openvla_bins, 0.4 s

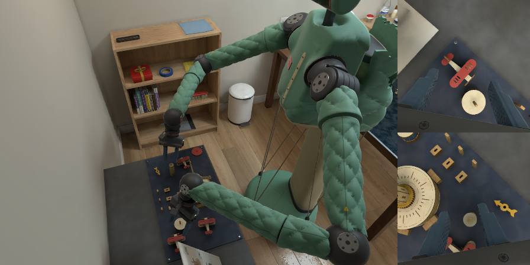R -136 130 1296, -9 95 29, -97 -15 19, 41. L -82 368 1058, -27 86 43, -72 -48 51, 71. Camera 1136, -3 -71 -71

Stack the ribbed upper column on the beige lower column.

127 127 132 129 134 133 95 127 128 128 128 128 128 164
